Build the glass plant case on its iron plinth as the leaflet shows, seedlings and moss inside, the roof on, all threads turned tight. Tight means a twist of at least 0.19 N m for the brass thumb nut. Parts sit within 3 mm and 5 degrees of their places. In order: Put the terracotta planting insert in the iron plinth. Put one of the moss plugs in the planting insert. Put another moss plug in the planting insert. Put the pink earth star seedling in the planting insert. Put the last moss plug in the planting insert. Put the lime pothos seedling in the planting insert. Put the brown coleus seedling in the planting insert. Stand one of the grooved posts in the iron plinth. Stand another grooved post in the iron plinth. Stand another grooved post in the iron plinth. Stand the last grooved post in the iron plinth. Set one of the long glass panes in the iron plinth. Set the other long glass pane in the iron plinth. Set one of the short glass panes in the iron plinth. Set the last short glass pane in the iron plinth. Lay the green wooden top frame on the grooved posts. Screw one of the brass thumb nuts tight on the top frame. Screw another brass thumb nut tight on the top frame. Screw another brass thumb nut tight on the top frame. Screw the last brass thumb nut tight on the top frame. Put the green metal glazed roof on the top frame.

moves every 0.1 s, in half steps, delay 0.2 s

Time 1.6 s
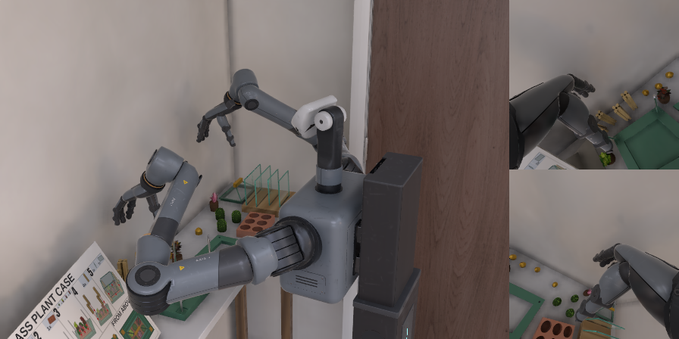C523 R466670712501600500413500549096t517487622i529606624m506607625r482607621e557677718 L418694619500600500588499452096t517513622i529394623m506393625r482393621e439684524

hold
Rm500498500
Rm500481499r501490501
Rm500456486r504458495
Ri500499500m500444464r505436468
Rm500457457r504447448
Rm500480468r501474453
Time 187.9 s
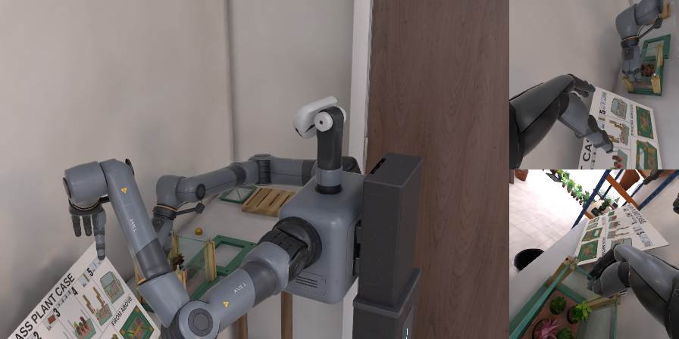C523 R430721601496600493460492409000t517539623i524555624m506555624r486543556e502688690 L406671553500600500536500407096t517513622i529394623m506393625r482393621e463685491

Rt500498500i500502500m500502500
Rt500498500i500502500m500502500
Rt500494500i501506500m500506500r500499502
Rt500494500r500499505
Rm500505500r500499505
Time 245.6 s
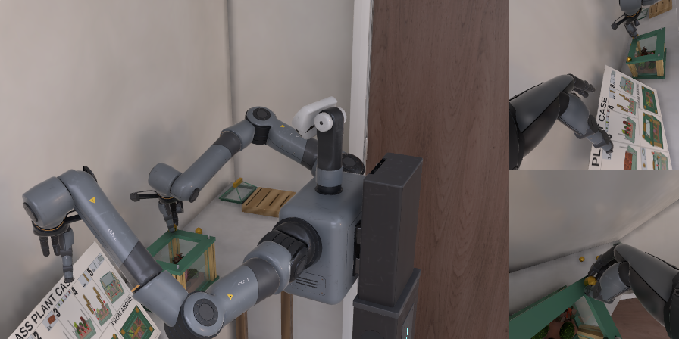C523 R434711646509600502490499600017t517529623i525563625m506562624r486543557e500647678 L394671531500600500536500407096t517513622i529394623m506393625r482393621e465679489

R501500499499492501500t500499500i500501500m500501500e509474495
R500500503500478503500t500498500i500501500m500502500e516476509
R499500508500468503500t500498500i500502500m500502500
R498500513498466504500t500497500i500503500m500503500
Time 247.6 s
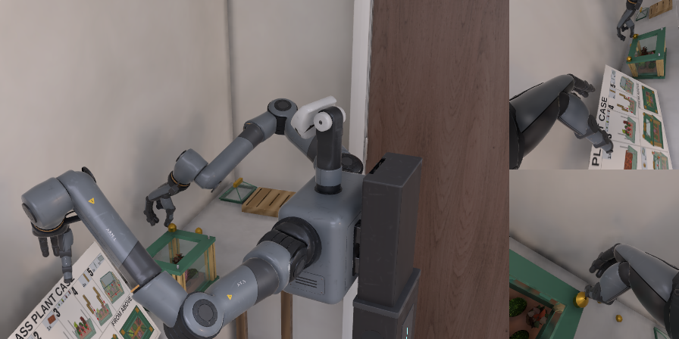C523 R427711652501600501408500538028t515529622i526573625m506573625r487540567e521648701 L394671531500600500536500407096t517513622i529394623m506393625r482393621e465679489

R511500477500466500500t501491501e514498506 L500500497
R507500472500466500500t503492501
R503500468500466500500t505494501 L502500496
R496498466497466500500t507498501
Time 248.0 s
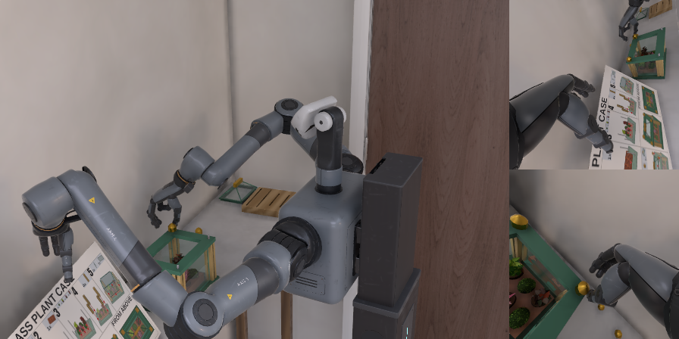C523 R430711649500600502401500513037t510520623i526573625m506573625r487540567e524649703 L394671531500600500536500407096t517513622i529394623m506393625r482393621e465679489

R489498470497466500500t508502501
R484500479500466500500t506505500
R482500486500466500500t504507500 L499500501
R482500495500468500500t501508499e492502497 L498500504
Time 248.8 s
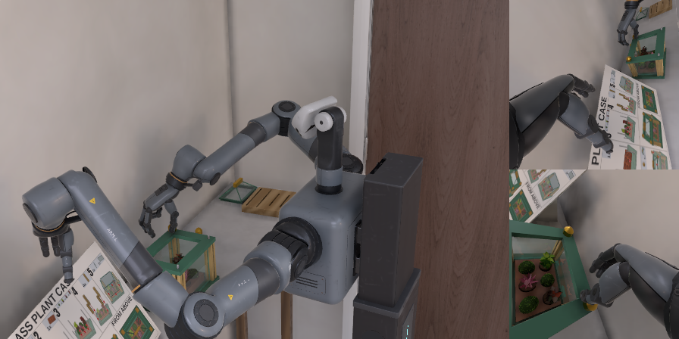C523 R426711640500600501408501461038t523519624i526573625m506573625r487540567e521651702 L394671530500600500536500407096t517513622i529394623m506393625r482393621e465679489

R500502521501466499500t492499500
R510502520501466499500t493495501 L501498504
R519502515499466499500t494492501
R524502508499466499500t497489501 L503498500
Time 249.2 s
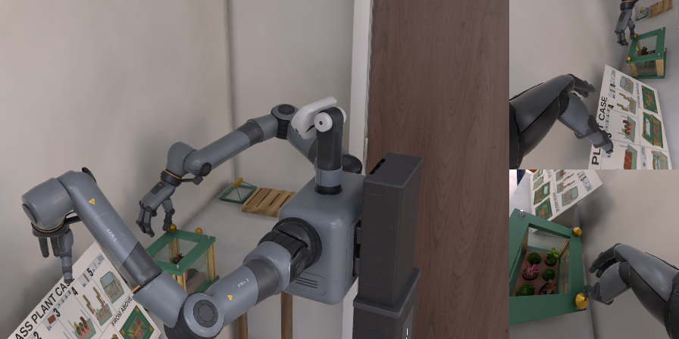C523 R425711643499600501421500439028t518529622i526573625m506573625r487540567e521655704 L393671530500600500537500407096t517513622i529394623m506393625r482393621e465679489

R528504502500466497500t499487502e502512506 L503498500
R531504496500466497500t502486502e501512504
R532502488499464499500t505489501e496514501
R527500482500466500500t507495501
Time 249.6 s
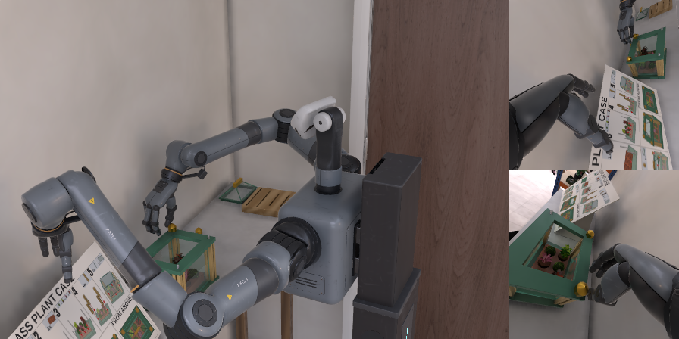C523 R429711644499600501440500420036t510521623i526573625m506573625r487540567e522658705 L393671531500600500536500407096t517513622i529394623m506393625r482393621e465679489

R518498478501466499500t506500500
R511500477500466497500t504503500 L500500497
R503502476499472499500t503506500
R493500480500482500500t501508500
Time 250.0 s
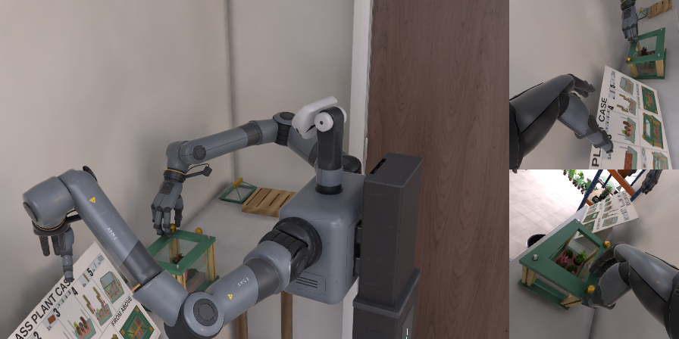C523 R435711640499600501463501407046t517511624i526573625m506573625r487540567e519661704 L394671531500600500536500407096t517513622i529394623m506393625r482393621e465679489

R484498485500490500500t499511499
R477500489t496512499
R470500500t495511499
R470500511t490509499
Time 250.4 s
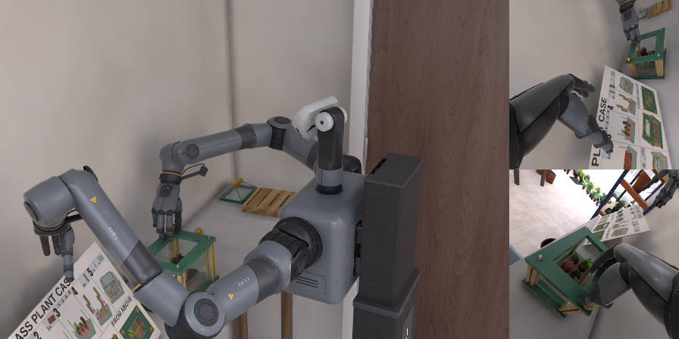C523 R434711636500600500474500403042t525515624i526573625m506573625r487540567e514663701 L394670531500600500536500407096t517513622i529394623m506393625r482393621e465679489

R476502521
R490504528t492498500 L498500504
R503500527t495495500e508496506
R510500523t497493501
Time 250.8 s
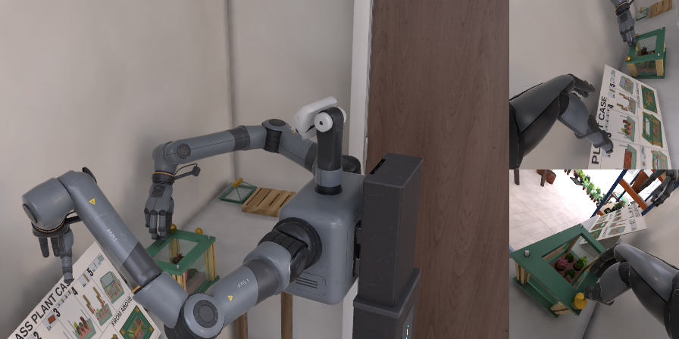C523 R429711638499600501475500403029t516528622i526573625m506573625r487540567e512664700 L393671530500600500537500407096t517513622i529394623m506393625r482393621e465679489

R517502519t500490501 L501500501
R525502513t503489502 L501500504
R528502504t505489502
R529502490t507493502 L504496502
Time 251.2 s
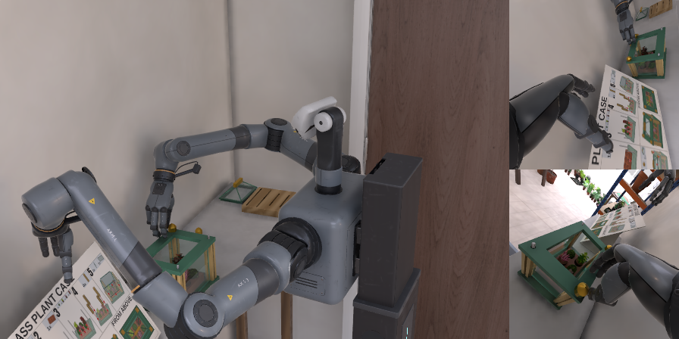C523 R430711642499600501475500403032t509525622i526573625m506573625r487540567e515663702 L393671530500600500537500407096t517513622i529394623m506393625r482393621e465679489

R521500481t509499501 L504496496
R510500475t507503500
R499500474t506506500
R489500475t502508499 L499502499
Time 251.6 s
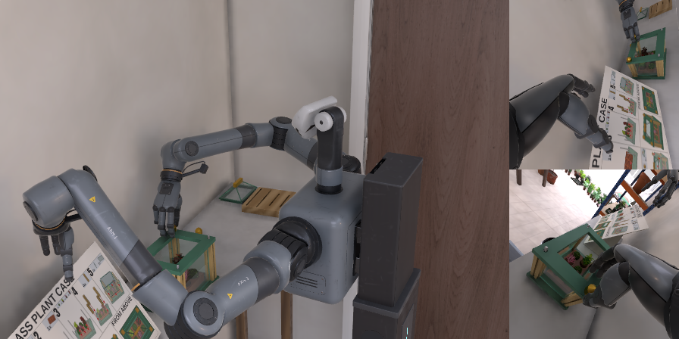C523 R435711641499600501475500403045t516512624i526573625m506573625r487540567e518663704 L394670531500600500536500407096t517513622i529394623m506393625r482393621e465679489

R481500482t499509499
R477500489t497511499
R473500500t496508499 L497502497
R470500511t491507499e487496488
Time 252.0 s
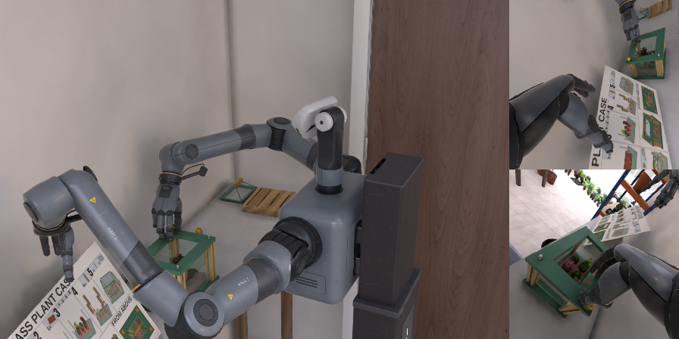C523 R434712636500600501474501403041t525516624i526573625m506573625r487540567e514663701 L394671531500600500536500407096t517513622i529394623m506393625r482393621e465679489

R478500520t492501500
R490502528t491497501 L500500506
R500502530t494494501
R510500526t496491501
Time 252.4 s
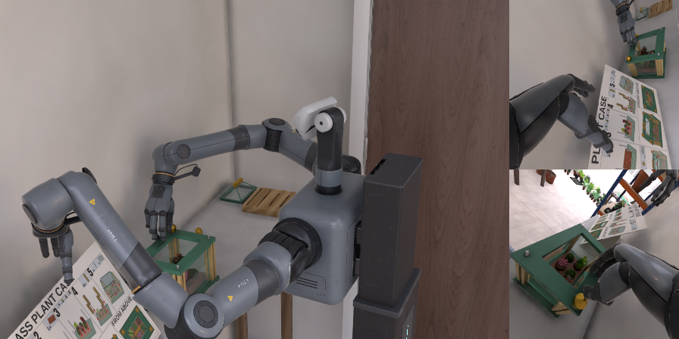C523 R429711638499600501475500403029t518528622i526573625m506573625r487540567e512663700 L394671530500600500537500407096t517513622i529394623m506393625r482393621e465679489

R519502521t499488502 L500498503
R523502514t502486502
R524502518t504486502 L503498503
R521502527t507491501
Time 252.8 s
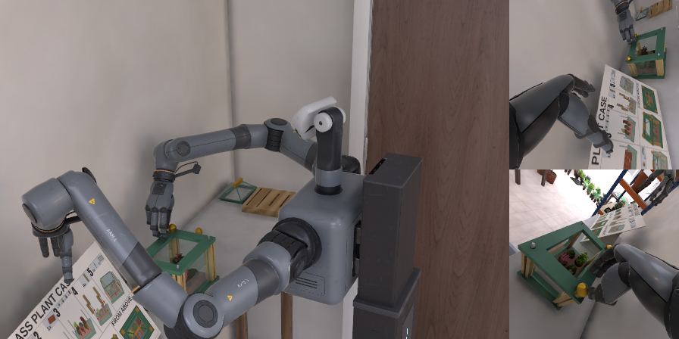C523 R431711642499600501475500403035t510522623i526573625m506573625r487540567e515663702 L393671530500600500536500407096t517513622i529394623m506393625r482393621e465679489

R511498522t506498501 L503498497
R502498509t503504500 L500500497
R499500501t501506500
R499500499t500506499
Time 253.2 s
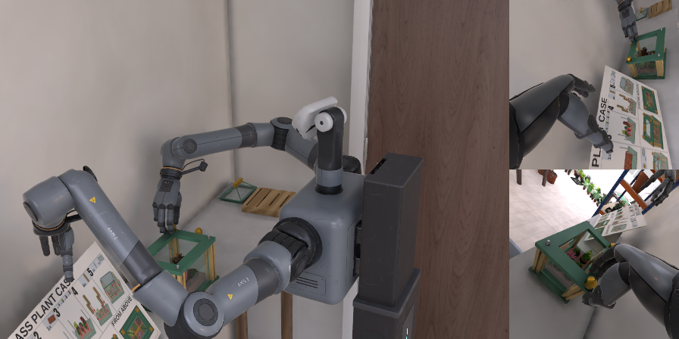C523 R434711647499600500475500403043t517514624i526573625m506573625r487540567e519664705 L394671531500600500536500407096t517513622i529394623m506393625r482393621e465679489

L501500499
hold
R500500497
R495496483
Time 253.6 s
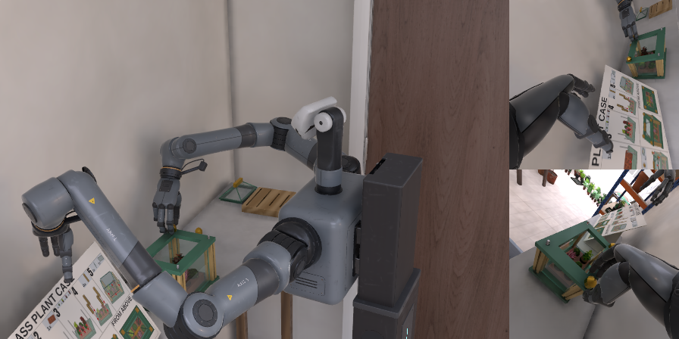C523 R434711646499600501475500403037t517520623i526573625m506573625r487540567e519664705 L394671531500600500536500407096t517513622i529394623m506393625r482393621e465679489

R495494473500502497500 L499500501
R503496476
R514498480500500500500
R514500477t501507500e503490500
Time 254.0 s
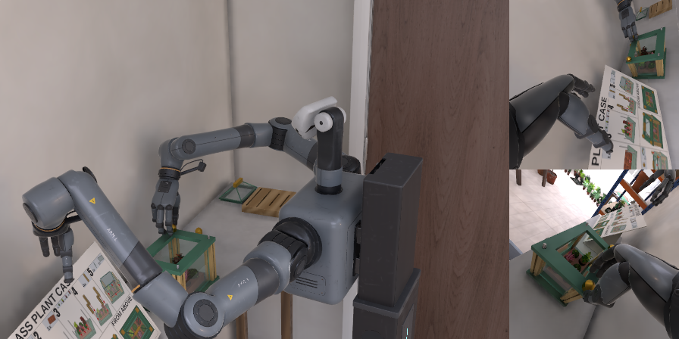C523 R433711643501600501474501404041t517515624i526573625m506573625r487540567e517663703 L394671531500600500536500407096t517513622i529394623m506393625r482393621e465679489

R506500473t501509500
R496502474t501512500 L500500497
R484502476t500513499
R475504484t498513499
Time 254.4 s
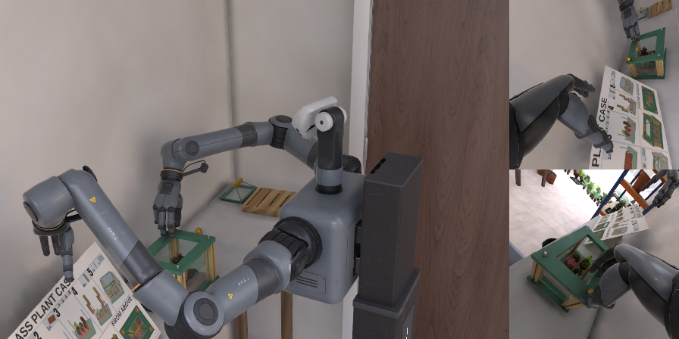C523 R436710639500600501474501404044t518513624i526573625m506573625r487540567e516662703 L394671531500600500536500407096t517513622i529394623m506393625r482393621e465679489

R471504494t495512498
R471504507t494506499
R481502514t499497500
R492500521t500494501
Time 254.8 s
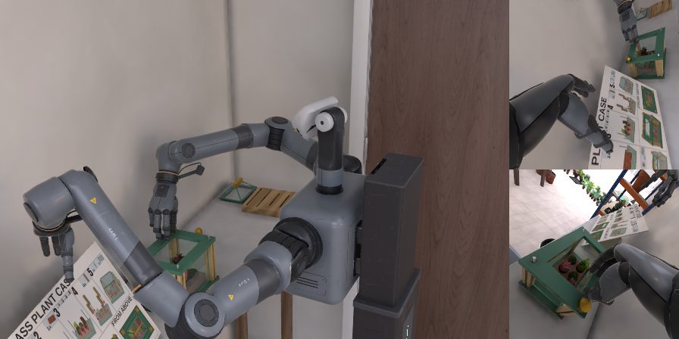C523 R430711636501600501474501403029t517527623i526573625m506573625r487540567e512663700 L393671530500600500537500407096t517513622i529394623m506393625r482393621e465679489

R499498523t501493501
R506500524t500491501
R516500524t501489501 L501500504
R524502518t502488501
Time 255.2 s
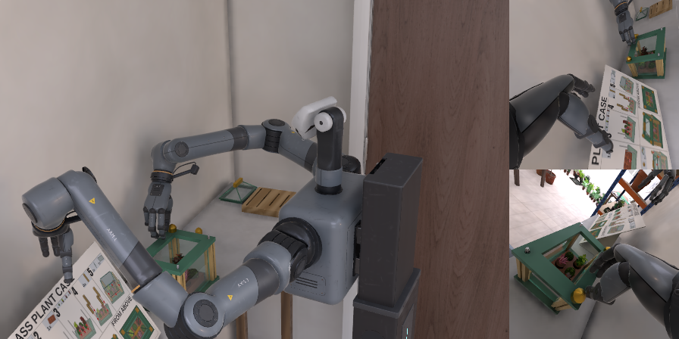C523 R429711640500600500474500403028t515529622i526573625m506573625r487540567e513664700 L393671530500600500537500407096t517513622i529394623m506393625r482393621e465679489

R531504510t504486502
R531504499t507487502e518490511
R526506487
R515502478t506500501 L502498496
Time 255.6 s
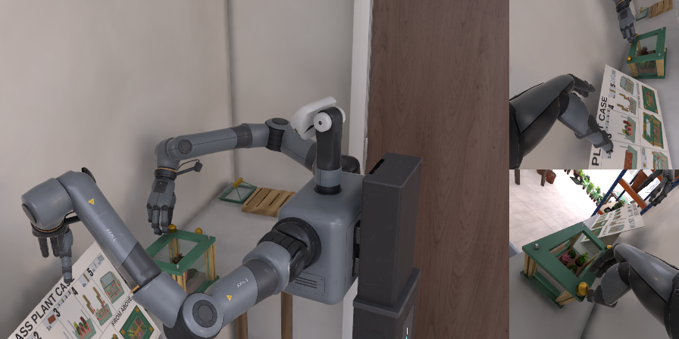C523 R433710643500600501474501403043t515514624i526573625m506573625r487540567e517663703 L394671531500600500536500407096t517513622i529394623m506393625r482393621e465679489

R503500476t502503500
R493500477t500506500 L497502497
R486500481t498508499
R478500482t496510499 L500500500
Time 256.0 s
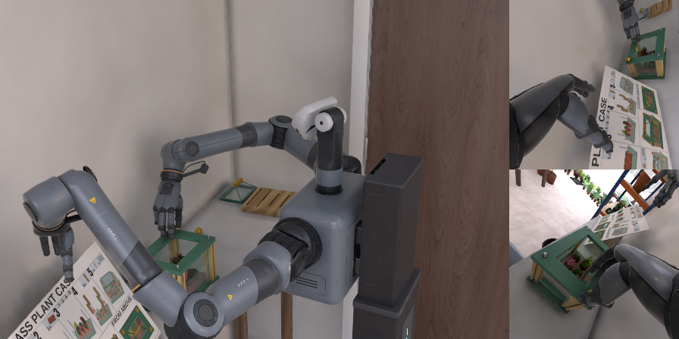C523 R435711639500600501474501404045t521512624i526573625m506573625r487540567e516662703 L394671531500600500536500407096t517513622i529394623m506393625r482393621e465679489

R470500487t495511499
R462502499t494510499 L496502498
R461504513t492505499
R476502527t497500500
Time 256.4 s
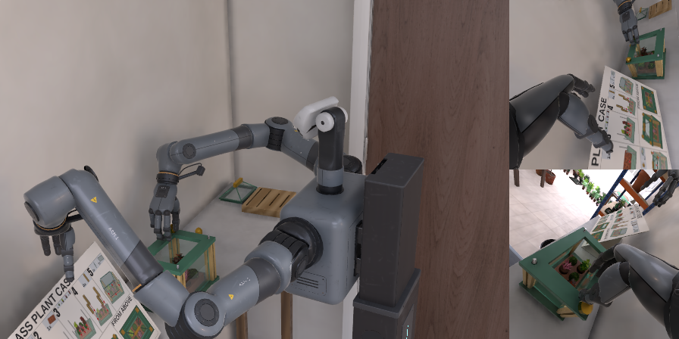C523 R431710635500600501473501404036t520521624i526573625m506573625r487540567e511663699 L394671530500600500536501407096t517513622i529394623m506393625r482393621e465679489

R495498537t499497500 L503498503
R513496539e520496517
R524498533e527492521
R531500520
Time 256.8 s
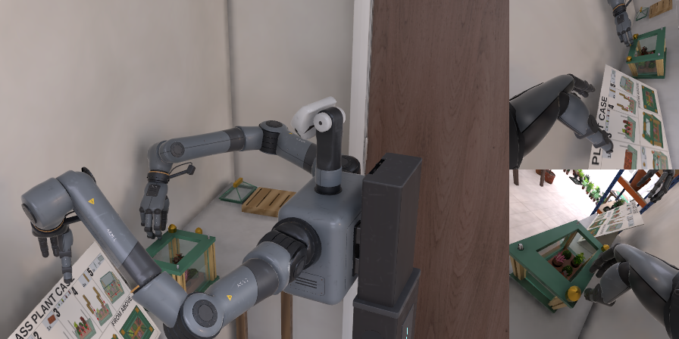C523 R427711641501600501474501403035t516522623i526573625m506573625r487540567e512664700 L394671530500600500536500407096t517513622i529394623m506393625r482393621e465679489

R533502510
R524502508
R511504509
hold
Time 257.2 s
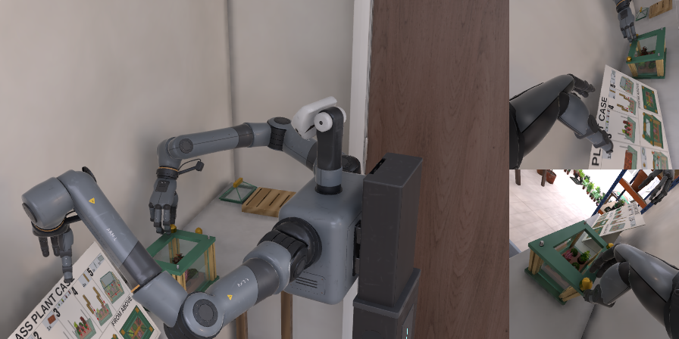C523 R433711645500600501474501403036t517521623i526573625m506573625r487540567e518663704 L394671531500600500536500407096t517513622i529394623m506393625r482393621e465679489

R500500503
hold
R500500500
Rt500503500i500496500m500496500
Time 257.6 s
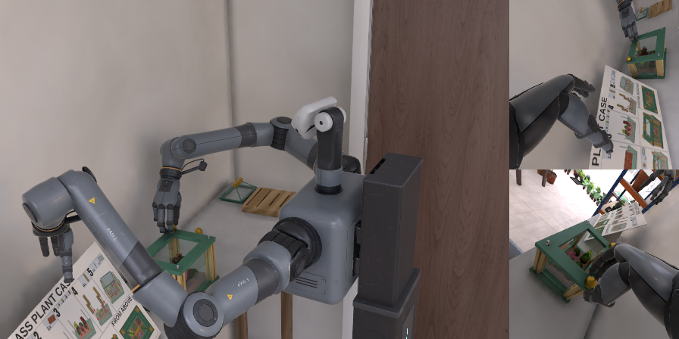C523 R434711647500600501474501403036t517521623i526573625m506573625r487540567e518664704 L394671531500600500536500407096t517513622i529394623m506393625r482393621e465679489

Rt500504500i499495500m500495500
R500500500500502500500t500504500i500495500m500495500
Rt500504500i499495500m500495500
Ri499495500m500495500
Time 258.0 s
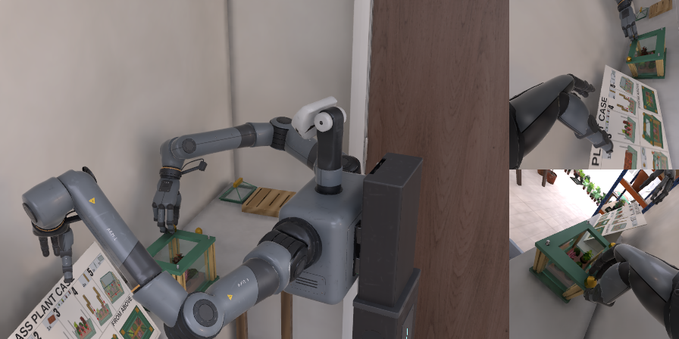C523 R434712646500600501473501404027t517525623i525568625m506568625r487540567e518664704 L394671531500600500536500407096t517513622i529394623m506393625r482393621e465679489

R503500500500502500500t500503500i499494500m500495500
Rt500503500i499494500m500495500
Rt500503501i500499500m500495500
R500500500500502500500t500499500i500497499m500499499
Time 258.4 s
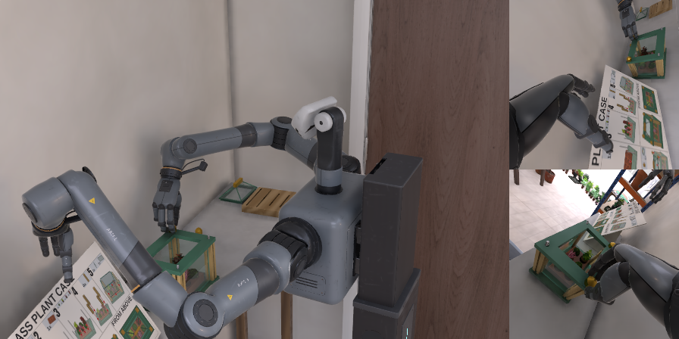C523 R434711646500600501472501404020t517527623i525564625m506563625r487540567e519663705 L394671530500600500536500407096t517513622i529394623m506393625r482393621e465679489

R501502501t502515496i499490497m500493497r500500498
Rt503530488i499483494m500486493r500500497
R501500501500502500500t505539482i498478491m500481491
Rt505537483m500482491r500500497
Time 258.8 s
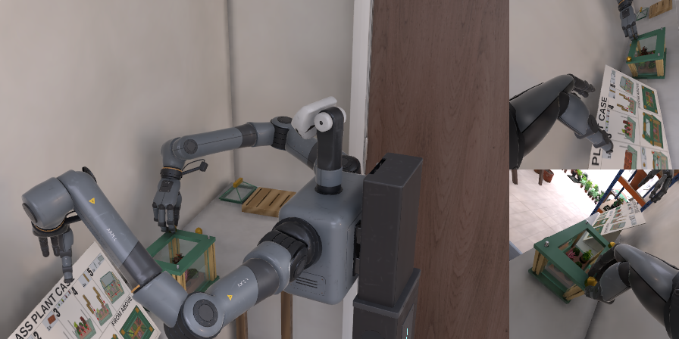C523 R434712646500600501471501404017t517529623i525562625m506562624r487540565e519663705 L394671530500600500536500407096t517513622i529394623m506393625r482393621e465679489

Rt505537483i498478491m500481491r500500497
R500500500500510500500m500481490
R500502500501546501500r500500497
R500502500501578501500t506537482e549448516
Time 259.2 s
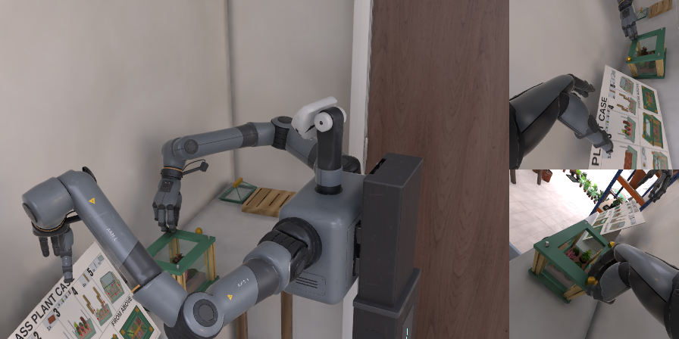C523 R434712646500600500468500405015t516530623i525561625m506561624r487540562e520663705 L394671531500600500536500407096t517513622i529394623m506393625r482393621e465679489

R500500500500584500500
R500502500500582500500t508537482r500501497e533442498
R500500500499574501500
R500500500499560501500
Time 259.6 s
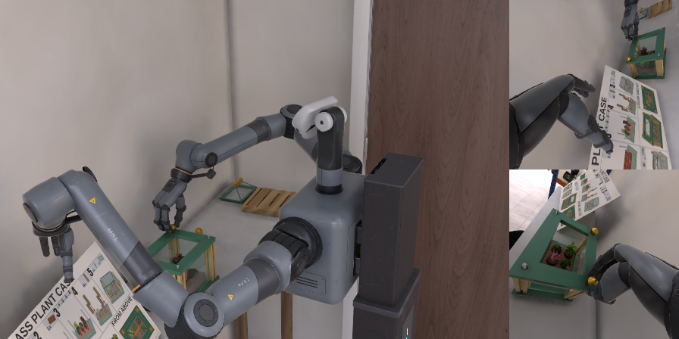C523 R434712646500600501416501446015t515530623i525561625m506562624r487541558e529652707 L394671530500600500536500407096t517513622i529394623m506393625r482393621e465679489

R500500500500550500500
R500500500500548500500r500501499
R499500499500548500500
R499500499500548500500e482490486
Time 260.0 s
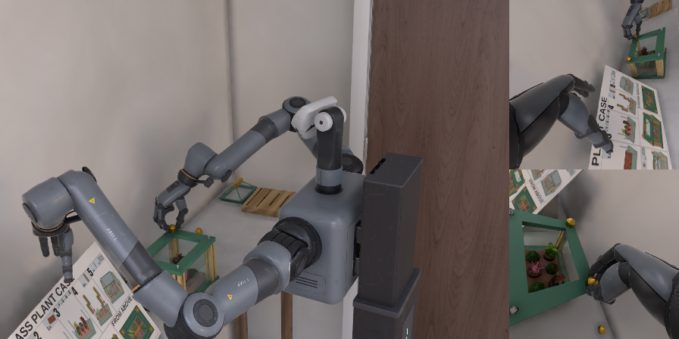C523 R434711646500600501403500477015t515530623i525561625m506562624r487541557e529648706 L394671531500600500536500407096t517513622i529394623m506393625r482393621e465679489

R499500499500548500500
R499500499500548500500
R500500500500548500500
R500500500500550500500e472484474
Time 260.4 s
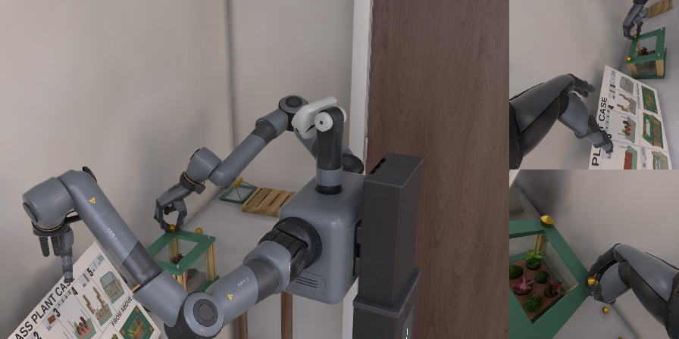C523 R434711646500600501401500514015t514530623i525561625m506562624r487542556e525647703 L394671531500600500536500407096t517513622i529394623m506393625r482393621e465679489

R500500500500548500500t510537482m500480490r500501500
R500500500500548500500
R500500500499548499500
R499500499501548499500
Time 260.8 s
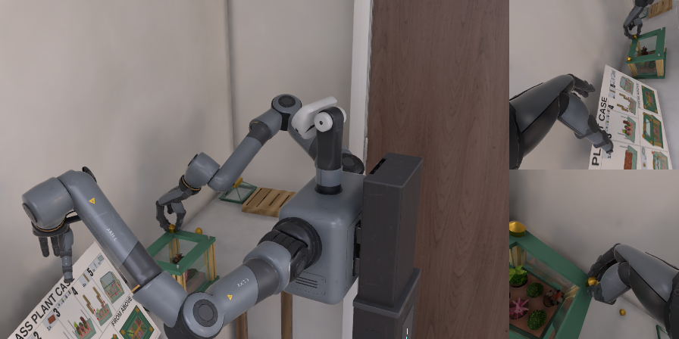C523 R433711646499600500413499549015t513530623i525560625m506562624r486543556e519644698 L394671530500600500536500407096t517513622i529394623m506393625r482393621e465679489

R499500499501550499500t512538482
R500500500500550500500e468492464
R500500500500540500500
R501500499500528500500
